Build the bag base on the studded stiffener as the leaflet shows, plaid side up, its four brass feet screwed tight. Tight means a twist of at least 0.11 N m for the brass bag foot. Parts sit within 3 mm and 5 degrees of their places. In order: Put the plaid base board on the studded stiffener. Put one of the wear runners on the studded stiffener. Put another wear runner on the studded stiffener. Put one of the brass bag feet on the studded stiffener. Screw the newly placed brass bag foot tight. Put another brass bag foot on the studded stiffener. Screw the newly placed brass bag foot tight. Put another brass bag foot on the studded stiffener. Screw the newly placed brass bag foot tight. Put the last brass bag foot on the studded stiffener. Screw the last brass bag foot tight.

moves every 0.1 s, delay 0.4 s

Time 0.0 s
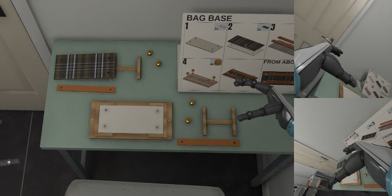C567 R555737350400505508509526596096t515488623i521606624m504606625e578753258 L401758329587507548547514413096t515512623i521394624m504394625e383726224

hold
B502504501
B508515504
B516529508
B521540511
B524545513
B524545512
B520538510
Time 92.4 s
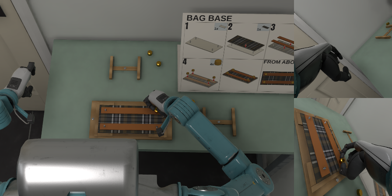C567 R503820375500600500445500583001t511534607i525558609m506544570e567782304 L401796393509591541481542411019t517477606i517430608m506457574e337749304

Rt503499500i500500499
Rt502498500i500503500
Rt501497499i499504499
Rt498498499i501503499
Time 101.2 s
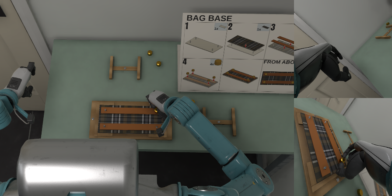C567 R503820375500600500445500583009t515530606i521564609m506544570e567782304 L401796393509591541481542411019t517477606i517430608m506457574e337749304

Rt507506498
Ri495493497
Rt507505497i495493496
Rt507506497
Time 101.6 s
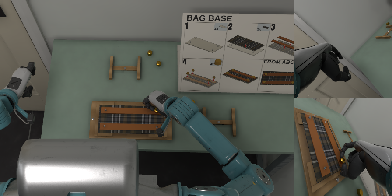C567 R503820375500600500445500583001t507535606i528557608m506544570e567782304 L401796393509591541481542411019t517477606i517430608m506457574e337749304

Rt508506496i496493495
Rt508507496i496493495
Rt508507496i496493495
hold
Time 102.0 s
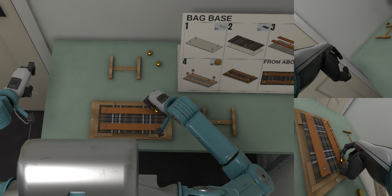C567 R503820375500600500445500583001t510534607i526558609m506544570e567782304 L401796393509591541481542411019t517477606i517430608m506457574e337749304

Rt505508496i498491496
Rt502499500i498500500
Rt501498500i498503500
Rt501497499i500504499
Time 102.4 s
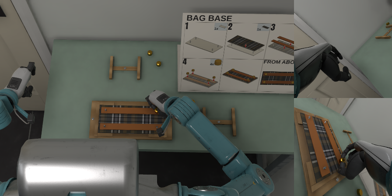C567 R504820375500600500445500583003t516533607i521560609m506544570e567782304 L401796393509591541481542411019t517477606i517430608m506457574e337749304

Rt498498499i501503499
Rt494499500i506501500
Rt489501500i509498500
Rt489502500i510496500
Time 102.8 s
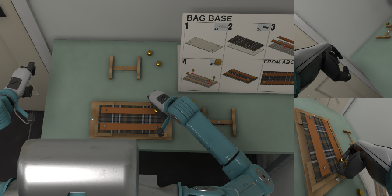C567 R503820375500600500445500583006t519532607i518561609m506544570e567782304 L401796393509591541481542411019t517477606i517430608m506457574e337749304

Rt493504500i505495499
Rt500506499i499493498
Rt505509498i495491497
Rt506509498i495491497
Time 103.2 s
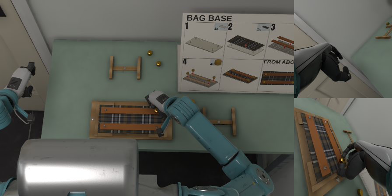C567 R503820375500600500445500583008t513530606i523564609m506544570e567782304 L401796393509591541481542411019t517477606i517430608m506457574e337749304

Rt506506499
Rt507505498i496493497
Rt508505497
Rt508506497i495494496
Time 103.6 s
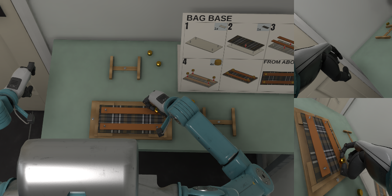C567 R503820375500600500445500583000t508535606i527557608m506544570e567782304 L401796393509591541481542411019t517477606i517430608m506457574e337749304

Rt508506496
Rt508507496i496493495
Rt507507496i497492495
Rt506507496
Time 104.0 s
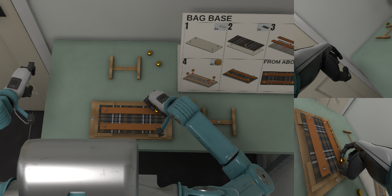C567 R503820375500600500445500583001t510534607i525558609m506544570e567782304 L401796393509591541481542411019t517477606i517430608m506457574e337749304

hold
Rt502498499i499501499
Rt501497500i499504500
Rt500497500i500504500
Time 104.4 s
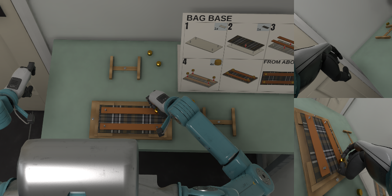C567 R504820375500600500445500583003t516533607i520560609m506544570e567782304 L401796393509591541481542411019t517477606i517430608m506457574e337749304

Rt496499500i504502500
Rt491501500i509499500
Rt488502500i510496499
Rt491503500i507495499
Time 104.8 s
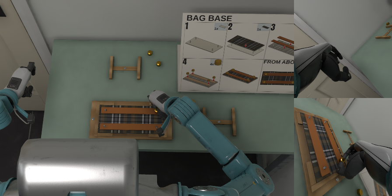C567 R504820375500600500445500583006t519531606i518562609m506544570e567782304 L401796393509591541481542411019t517477606i517430608m506457574e337749304

Rt497505500i501494499
Rt504508499i497492498
Rt506509498i494491497
Rt506506498
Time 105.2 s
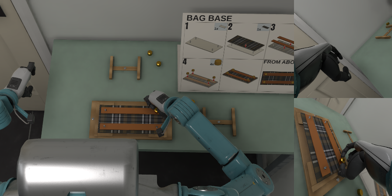C567 R503820375500600500445500583007t511531606i526562609m506544570e567782304 L401796393509591541481542411019t517477606i517430608m506457574e337749304

Rt507506498
Rt507506497i496493496
Rt507506497
Rt508506496i496493495
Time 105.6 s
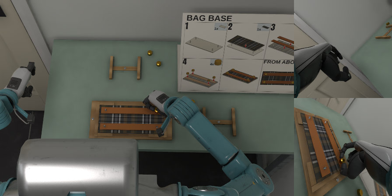C567 R503820375500600500445500583000t508536607i527557609m506544570e567782304 L401796393509591541481542411019t517477606i517430608m506457574e337749304

Rt508507496i496493496
Rt507508496i496493496
Rt506508496
hold
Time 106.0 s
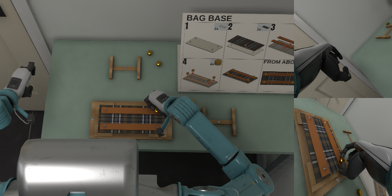C567 R503820375500600500445500583002t511534608i524558610m506544570e567782304 L401796393509591541481542411019t517477606i517430608m506457574e337749304

Rt502499499i499500499
Rt501498499i499504499
Rt501497499i499504499
Rt498498500i502503500
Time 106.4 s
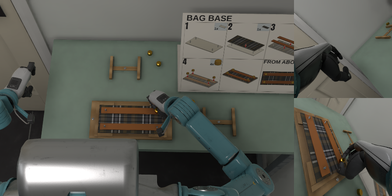C567 R504820375500600500445500583004t517533607i519560609m506544570e567782304 L401796393509591541481542411019t517477606i517430608m506457574e337749304

Rt493500500i507500500
Rt488502500i510497500
Rt489503500i509496500
Rt495504500i504495499
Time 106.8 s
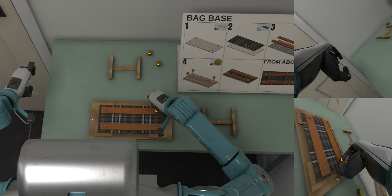C567 R503820375500600500445500583008t519531606i518563608m506544570e567782304 L401796393509591541481542411019t517477606i517430608m506457574e337749304

Rt502507499i499493498
Rt506509498i495490497
Rt507507498i495492497
Ri495493497
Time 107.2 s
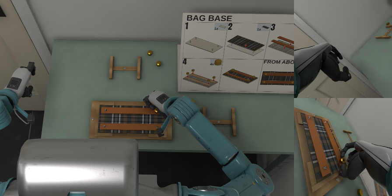C567 R503820375500600500445500583006t508531606i528561609m506544570e567782304 L401796393509591541481542411019t517477606i517430608m506457574e337749304

hold
Rt507505497i495493496
Rt507506497i495493496
Rt508506497
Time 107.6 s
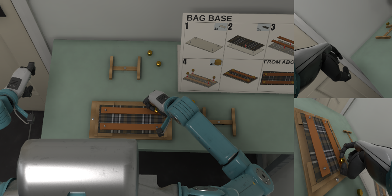C567 R503820375500600500445500583000t509536607i527557609m506544570e567782304 L401796393509591541481542411019t517477606i517430608m506457574e337749304

Rt507507496i496493495
Rt507507496
Rt506507496
Rt503499500i499499500
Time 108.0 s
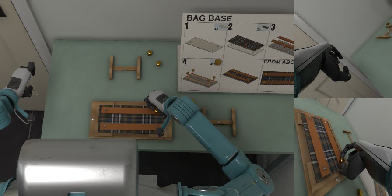C567 R503820375500600500444500583002t512534607i524559609m506544570e567782304 L401796393509591541481542411019t517477606i517430608m506457574e337749304

Rt502498500i499502500
Rt502497500i499504500
Rt500498499i501503499
Rt495499499i505501499
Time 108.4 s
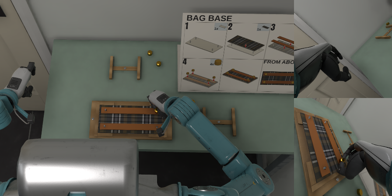C567 R504820375500600500445500583004t517533607i518560609m506544570e567782304 L401796393509591541481542411019t517477606i517430608m506457574e337749304

Rt490501500i509498500
Rt488502500i510496500
Rt492503501i506495500
Rt499505500i500494499
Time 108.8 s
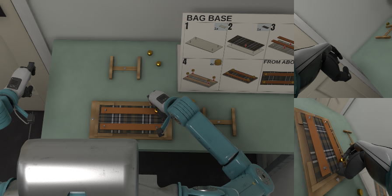C567 R503820375500600500444500583008t519530607i518563609m506544570e567782304 L401796393509591541481542411019t517477606i517430608m506457574e337749304

Rt505509498i496492497
Rt507510497i495491496
Rt507506498i496493497
Ri495493497
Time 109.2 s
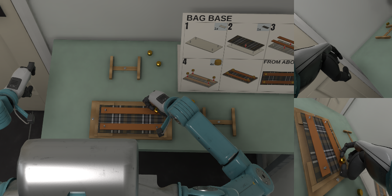C567 R503820375500600500445500583005t507532606i529560609m506544570e567782304 L401796393509591541481542411019t517477606i517430608m506457574e337749304

R500501500t507505497i495493496
Rt507506497i495493496
Rt507506496i495493495
Rt508507496
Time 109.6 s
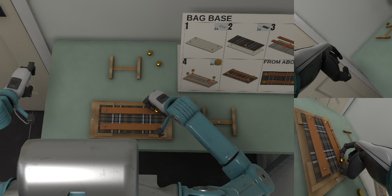C567 R503820375500600500445500583000t509536607i527557609m506544570e567782304 L401796393509591541481542411019t517477606i517430608m506457574e337749304

Ri497492496
Rt507508496
hold
Rt503499499i499501499
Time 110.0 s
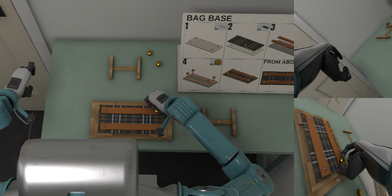C567 R503820375500600500444500583003t512533607i523559610m506544570e567782304 L401796393509591541481542411019t517477606i517430608m506457574e337749304

Rt502498499i499504499
Rt501497499
Rt497498500i503502500
Rt491500500i507499500
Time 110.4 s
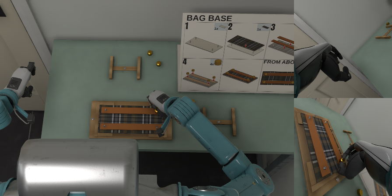C567 R503820375500600500444500583004t517533607i519560609m506544570e567782304 L401796393509591541481542411019t517477606i517430608m506457574e337749304

Rt488502501i510497500
Rt491503500i508496499
Rt497505500i503495499
Rt503508498i498492498
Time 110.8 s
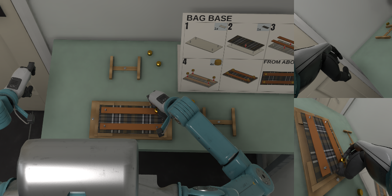C567 R503820375500600500444500583009t518530606i519564609m506544570e567782304 L401796393509591541481542411019t517477606i517430608m506457574e337749304

Rt506509498i495490497
Rt506506498i495492497
Rt506505498
Rt507505497i495493496
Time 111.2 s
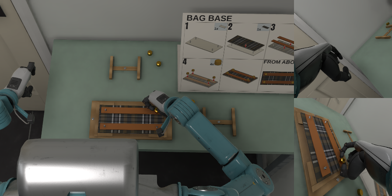C567 R503820375500600500445500583004t507533607i529560608m506544570e567782304 L401796393509591541481542411019t517477606i517430608m506457574e337749304

Rt508505497i495493496
Rt508506497i494494496
Rt509506497
Rt509507496i496492495
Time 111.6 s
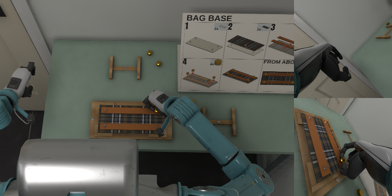C567 R503820375500600500444500583000t508535607i527557609m506544570e567782304 L401796393509591541481542411019t517477606i517430608m506457574e337749304

Rt508507496
Ri499492496
Rt504506497
Rt504502498i500497498
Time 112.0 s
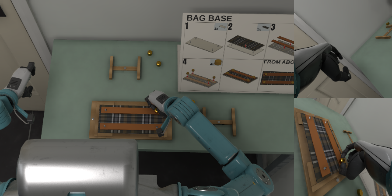C567 R503820375500600500444500583003t512534607i522560610m506544570e567782304 L401796393509591541481542411019t517477606i517430608m506457574e337749304

Rt504498499i499503499
Rt504496500i499505500
hold
hold
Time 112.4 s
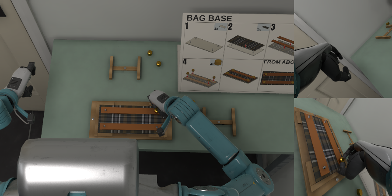C567 R504820375500600500444500583003t515533607i518560609m506544570e567782304 L401796393509591541481542411019t517477606i517430608m506457574e337749304

Rt499500500
Ri501500500
Rt500499500i500500499m500500501
Rt499499500i500501499m500500504
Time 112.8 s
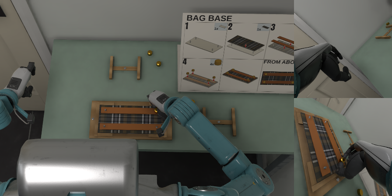C567 R503820375500600500445500583009t518530606i518564609m506544570e567782304 L401796393509591541481542411019t517477606i517430608m506457574e337749304

Rm500500504
Rt499503500i500497500m500500503
Rt500505500i501495500
R499500500i501495500
Rt500502500i501495500
Rt501504497i501494496m500500499
Rt501512493i502487492m500500497
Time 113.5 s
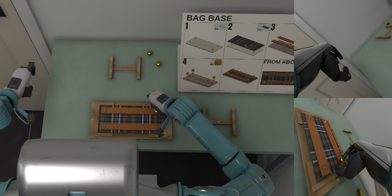C567 R503820375500600500445500583010t518529606i518565608m506544574e567782304 L401796393509591541481542411019t517477606i517430608m506457574e337749304

Rt502519489i503482488
Ri504483489m500500497
R500500499500501500500t503520489i504481488m500500497
R500500499500509500500m500500497
R500500499500517500500m500500497
